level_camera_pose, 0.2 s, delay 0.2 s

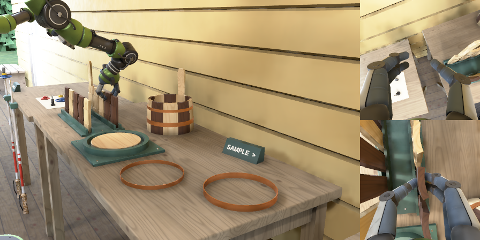R -324 353 1624, -20 88 43, 86 -5 50, 6, tips 0 -11 144, 12 12 146, -12 12 146. L -562 151 1972, 66 70 28, 18 21 -96, 43, tips 0 31 146, 12 -30 147, -12 -30 147. Base. Camera 481, 0 27 96, 100 0 0
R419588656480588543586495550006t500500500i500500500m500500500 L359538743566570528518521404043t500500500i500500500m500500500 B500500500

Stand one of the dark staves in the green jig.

R420581656482587545586492550000t500529482i500474487m500475487 L359538743566570528518521404044
